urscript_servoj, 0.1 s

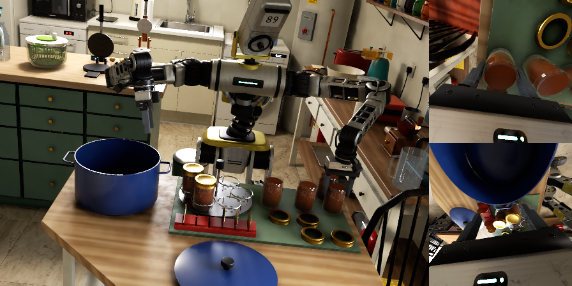R joints 78 65 -53 98 94 -101 -60, 458 -329 251, 18 21 -96, -98 -2 -19, 86. L joints 109 59 -124 99 -83 71 36, 447 323 85, 0 0 -100, 0 -100 0, 67. Torso joints 447. Base. Camera 1859 -167 817, -92 4 -39, -1 99 12
servoj([1.3586, 1.1411, -0.9173, 1.7095, 1.6326, -1.7700, -1.0489]) # right
rq_move(55) # right
servoj([1.8965, 1.0245, -2.1570, 1.7223, -1.4435, 1.2458, 0.6303]) # left
rq_move(99) # left
set_torso([0.447])
set_base([0.000, 0.000, 0.0000])

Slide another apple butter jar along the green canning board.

servoj([1.3582, 1.1427, -0.9168, 1.7107, 1.6334, -1.7695, -1.0491]) # right
servoj([1.9081, 1.0279, -2.1521, 1.7271, -1.4391, 1.2604, 0.6309]) # left
rq_move(119) # left
set_base([0.000, 0.000, -0.0001])
